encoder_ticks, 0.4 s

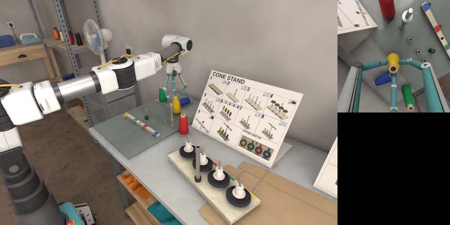R joints 98 16 -85 27 -94 94 79, 777 -173 108, 2 0 -100, -37 93 0, 33, tips 0 -24 198, 19 11 199, -20 12 199. Torso joints 285. Base. Camera 73 -961 630, 55 67 -50, 75 -66 -6
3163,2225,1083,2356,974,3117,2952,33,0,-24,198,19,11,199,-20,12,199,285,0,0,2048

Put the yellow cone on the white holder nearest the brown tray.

3209,2312,1090,2453,984,3173,2963,18,0,-14,196,6,4,195,-6,3,194,285,0,0,2048
